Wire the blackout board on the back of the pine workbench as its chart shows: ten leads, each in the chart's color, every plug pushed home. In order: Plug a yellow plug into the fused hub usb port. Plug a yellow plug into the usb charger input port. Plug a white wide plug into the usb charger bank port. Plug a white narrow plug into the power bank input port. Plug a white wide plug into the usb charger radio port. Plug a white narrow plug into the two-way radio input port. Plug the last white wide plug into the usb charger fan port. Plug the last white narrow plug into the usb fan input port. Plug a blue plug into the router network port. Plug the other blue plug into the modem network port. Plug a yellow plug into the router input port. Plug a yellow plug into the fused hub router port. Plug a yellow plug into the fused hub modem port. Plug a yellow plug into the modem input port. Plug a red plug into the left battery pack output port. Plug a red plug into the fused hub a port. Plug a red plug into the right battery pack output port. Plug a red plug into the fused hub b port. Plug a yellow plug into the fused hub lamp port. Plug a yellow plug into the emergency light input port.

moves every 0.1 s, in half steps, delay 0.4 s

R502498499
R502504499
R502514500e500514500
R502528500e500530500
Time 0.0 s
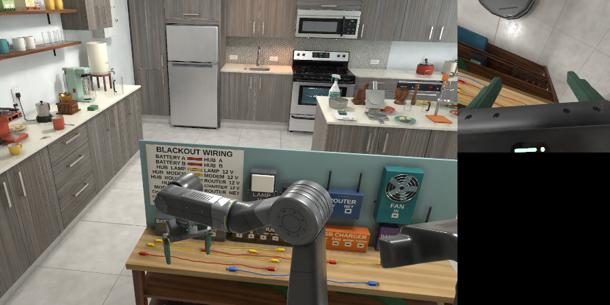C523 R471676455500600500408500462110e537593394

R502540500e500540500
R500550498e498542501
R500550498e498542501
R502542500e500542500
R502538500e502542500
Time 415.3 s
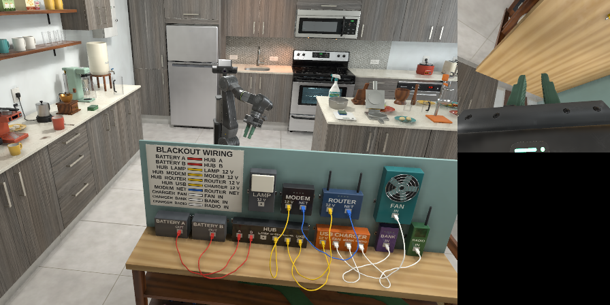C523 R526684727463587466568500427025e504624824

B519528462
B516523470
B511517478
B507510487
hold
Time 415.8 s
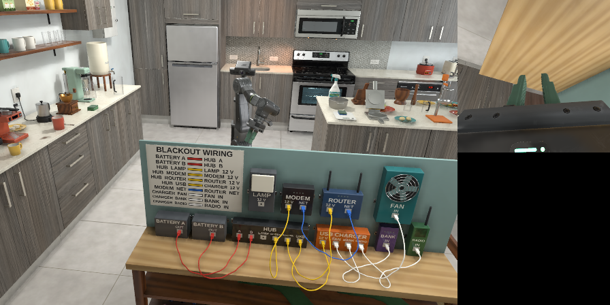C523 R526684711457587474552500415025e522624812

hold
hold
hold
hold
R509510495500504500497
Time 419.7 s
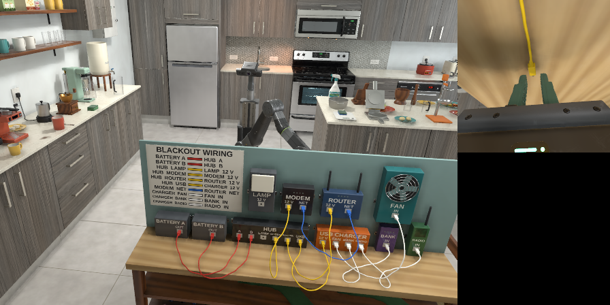C523 R568739681450587501499500400022e564644753

R499504502
R498500501500500500478
hold
hold
hold
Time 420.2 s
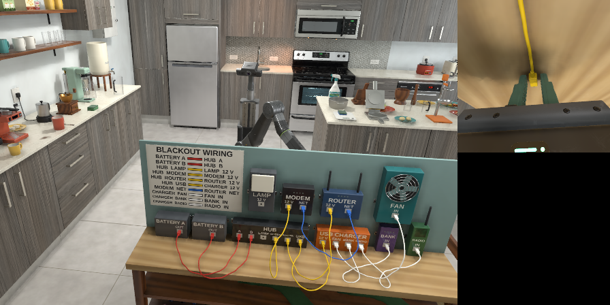C523 R567744681451587501499500400022e565645752

hold
hold
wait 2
R497488503
R497474503
R497450503498500501500
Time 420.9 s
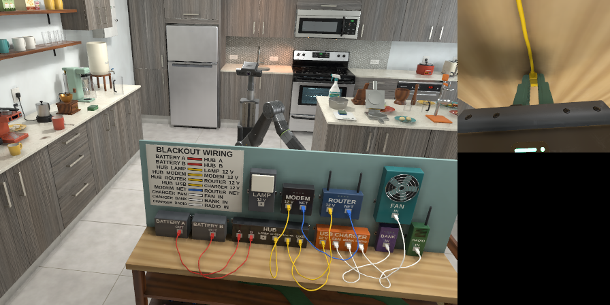C523 R567744681450587501499500400012e565645752

R493430506499500502500
R484414511500496506500
R473404514502494512500
R464396519501492516500
R459392523499490519500
R457390523498490521500
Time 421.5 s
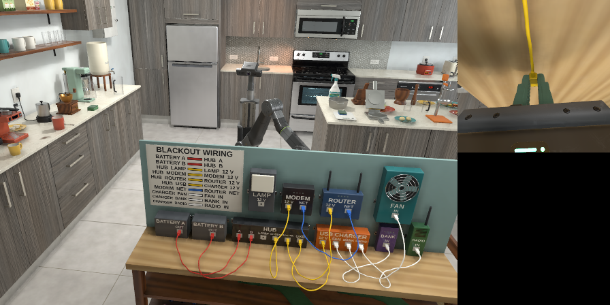C523 R566732682449586500500500400012e561640757

R457390523498490521500
R457390523498490520500
R455390524498490520500
R455392524498490520500
R457392523498490520500
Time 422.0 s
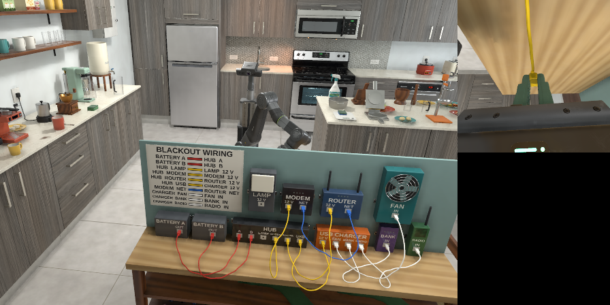C523 R557704686437577495508500400012e553633769

R457390523498490520500
R454392522496490520500
R449394526496490520500
R446398529496490520500
R443400532496490520500
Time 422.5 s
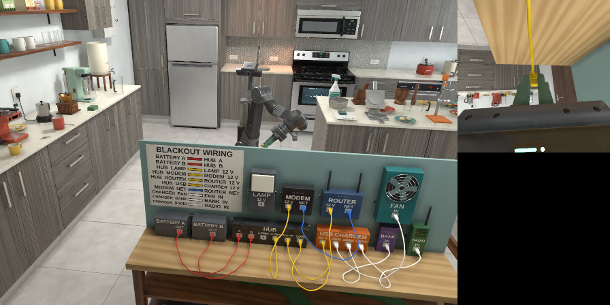C523 R547678692426566487517500401012e547628779

R441400532494490521500
R439402533494490521500
R439402533493490519500
R441402532493490519500
R443400532493490519500
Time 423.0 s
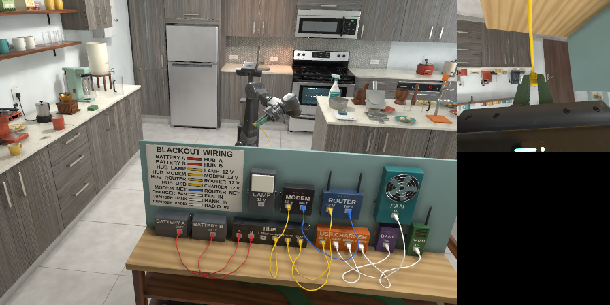C523 R533650699417552477527500404012e537625791

R443402532493490519500
R443402532493490519500
R445406531493490519500
R450412530493490517500
R461432522493492512500
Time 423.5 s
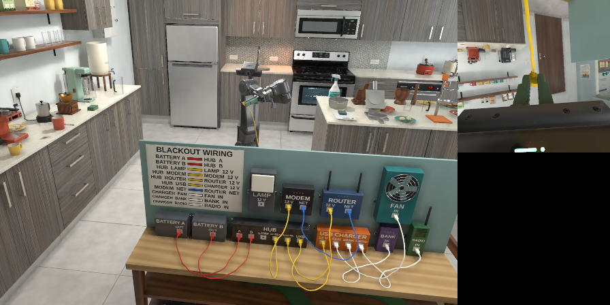C523 R516621708412534466537500407012e526624807

R475456514494496508500
R489480505497498505500
hold
hold
hold
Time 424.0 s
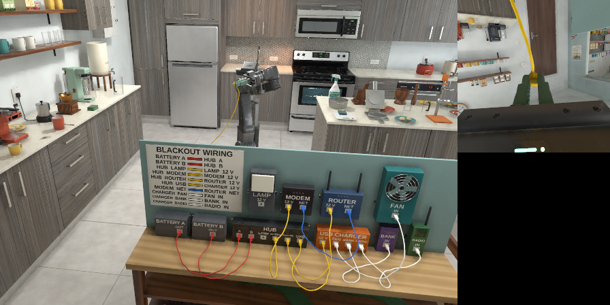C523 R504600715412520457544500410012e522624815

hold
hold
R501502498
hold
hold
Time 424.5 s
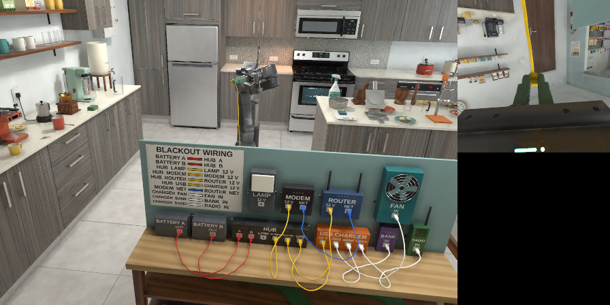C523 R503597716412518456545500410012e522624817

hold
hold
B499498502
B496494508
B492487516
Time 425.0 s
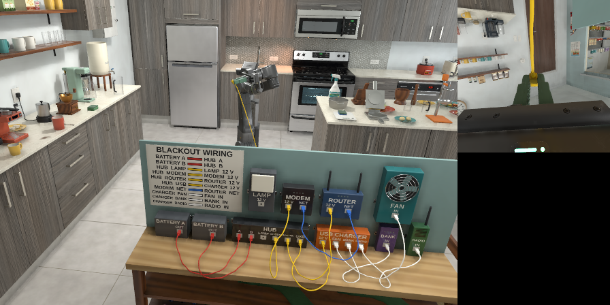C523 R503598715412518456545500410012e522624816

B488480525
B484473533
R497500503 B481467541
B478462548
B475456554
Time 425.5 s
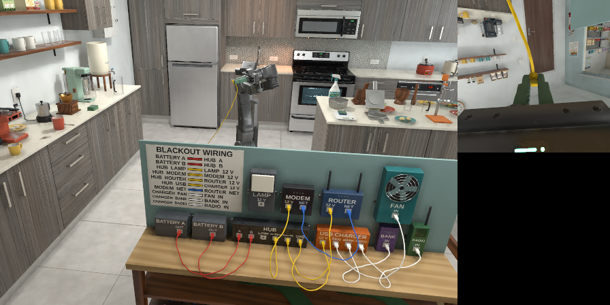C523 R504598716413518454547500412012e520624818

B473451560
B471447565
B469444570
B468441573
B467438576
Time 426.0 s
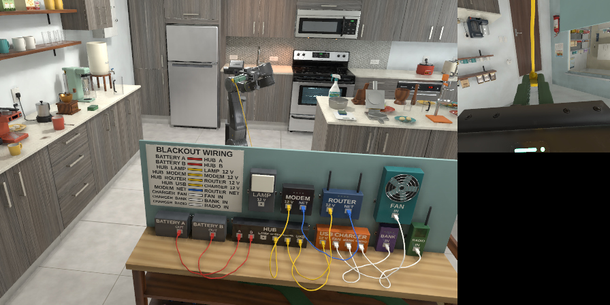C523 R503598727423518439562500421012e497624832

B466436578
B466436579
B466437578
B466437577
B467439575
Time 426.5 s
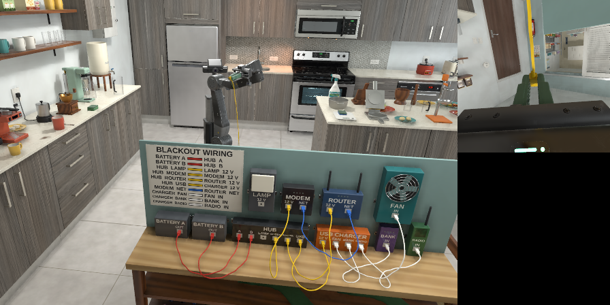C523 R498598743442518421581500441012e464624841

B468441572
B470444569
B472448564
B474453559
B476458553
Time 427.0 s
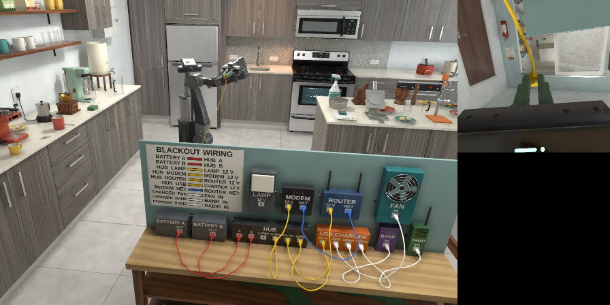C523 R488598757467518407594500466012e429624842

B479463546
B482469538
B485476531
B489482523
B493488515
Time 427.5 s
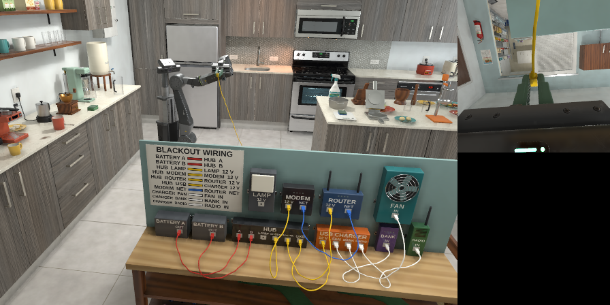C523 R479598764486518403599500486012e407624837

B497494507
B496495507
B492489516
B486478529
B480468542
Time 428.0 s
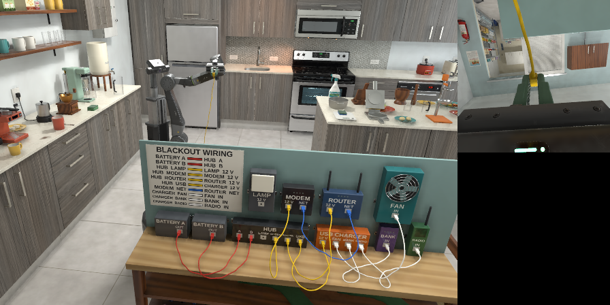C523 R474598767497518402600500497012e394624832

B475460552
B471453561
B469448568
B467444573
B466442576
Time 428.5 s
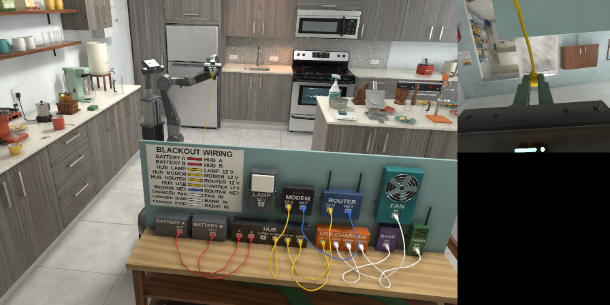C523 R470598771507518402600500507012e381624826

B466442576
B468445573
B470448568
B472454561
B476461552
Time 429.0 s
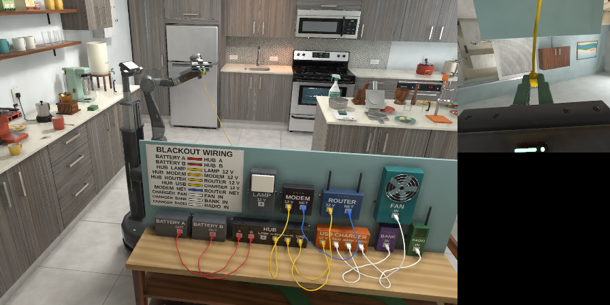C523 R455598778532518407594500533012e355624807

B481469541
B486478530
B492488517
B496495507
B496497505
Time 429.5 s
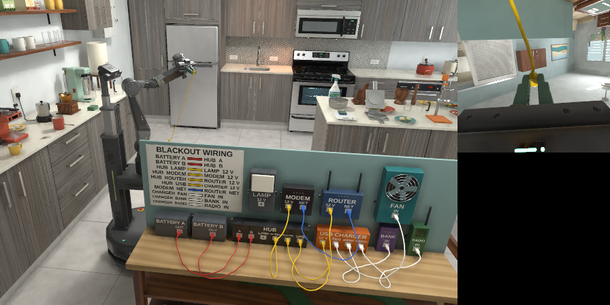C523 R441598779553518417584500554012e338624787

B492494510
B488489517
B483484523
B479481530
B475477536
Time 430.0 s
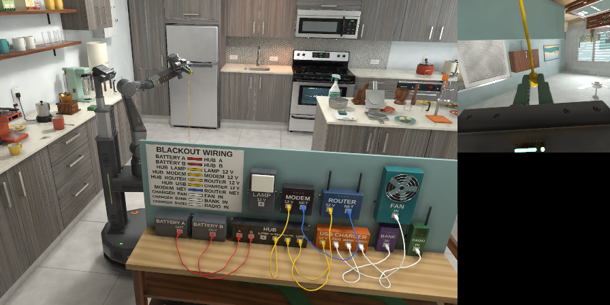C523 R439598780557518420582500558012e335624783

B471473541
B468469546
B465466552
B461463557
B458460561
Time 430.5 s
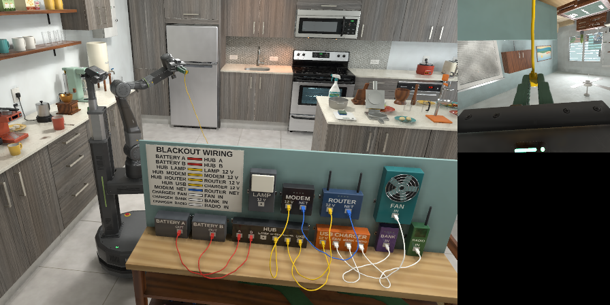C523 R429598781565518426575500566012e325624771

B456457564
B454455568
B452453571
B451451574
B449449576
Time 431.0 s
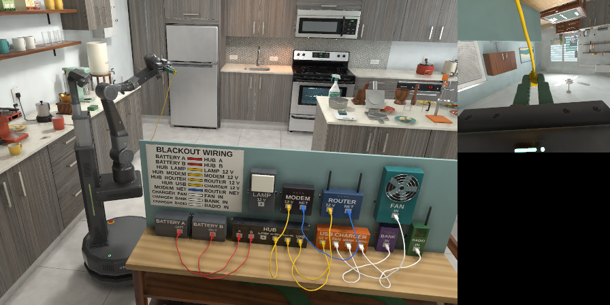C523 R410598780579518441560500580012e309624748

B448448577
B447447578
B447447579
B448447579
B448447578
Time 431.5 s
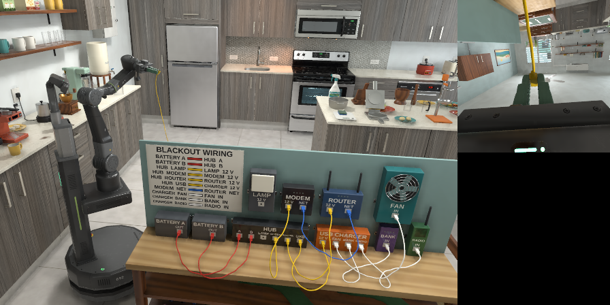C523 R388598774591518462538500592012e299624722

B448448577
B449449576
B451450574
B452452572
B454455568
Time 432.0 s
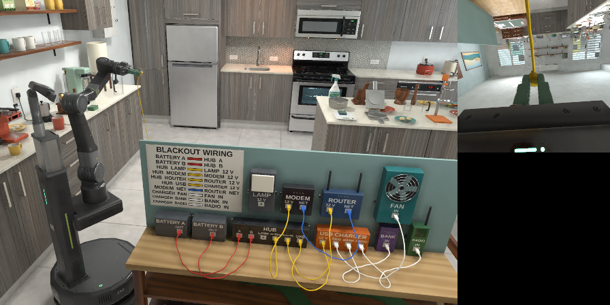C523 R365598760598518490510500599012e295624685

B456457565
B459460561
B461463557
B464466552
B468469547
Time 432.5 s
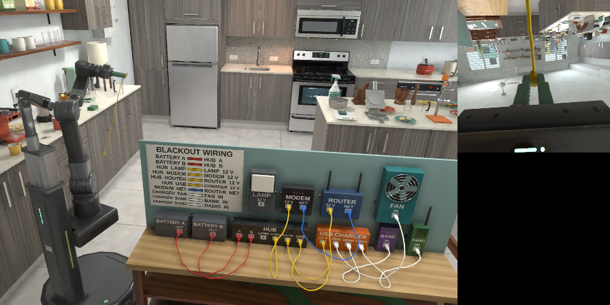C523 R347598740597518519480500598012e304624645

B472473541
B475477536
B479481530
B483485524
B487489518
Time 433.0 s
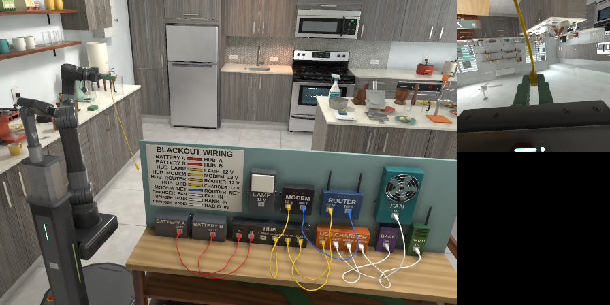C523 R339598724591518538461500592012e314624623

B491493512
B496496505
hold
hold
hold
